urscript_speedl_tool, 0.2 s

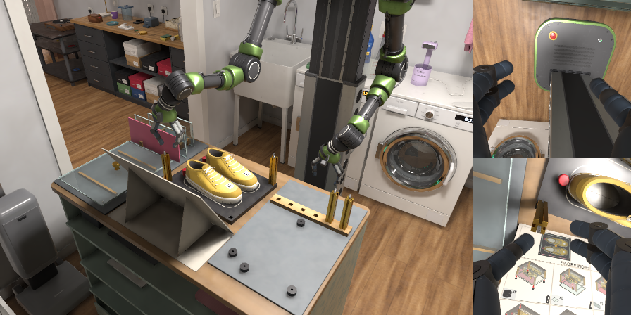R -251 690 1147, 3 100 -3, 97 -4 -25, 39, tips 0 -29 146, 12 27 146, -12 27 146. L 381 921 1241, 1 100 0, -81 0 59, 83, tips 0 51 145, 12 -49 147, -12 -50 146. Base. Camera 1748, 0 55 83, 100 0 0

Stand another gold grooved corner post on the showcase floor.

speedl(in_tool([-0.025, 0.272, -0.004, 0.00, 0.02, -0.48]), a=5) # right
rq_move(176) # right
set_thumb([0.000, 0.000, 0.000]) # right
set_index([0.000, 0.000, 0.000]) # right
set_middle([0.000, 0.000, 0.000]) # right
speedl(in_tool([0.000, 0.000, 0.000, 0.00, 0.00, 0.00]), a=5) # left
rq_move(86) # left
set_thumb([0.000, 0.000, 0.000]) # left
set_index([0.000, 0.000, 0.000]) # left
set_middle([0.000, 0.000, 0.000]) # left
set_base([0.000, 0.000, 0.00])
